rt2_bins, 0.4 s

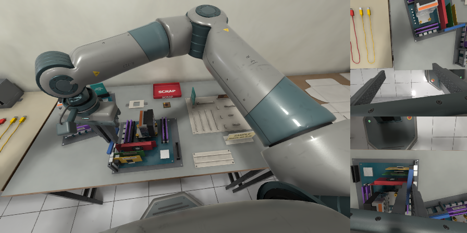R 391 158 154, 0 -1 -100, 23 97 -1, 11. L 426 493 306, 0 0 -100, 3 -100 0, 128. Base. Head -12 52. Camera 128 -12 565, 60 -13 -79, -20 -98 0

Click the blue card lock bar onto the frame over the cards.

0 124 135 105 128 128 143 254 128 128 128 128 128 128 0 128 128 128 128 128
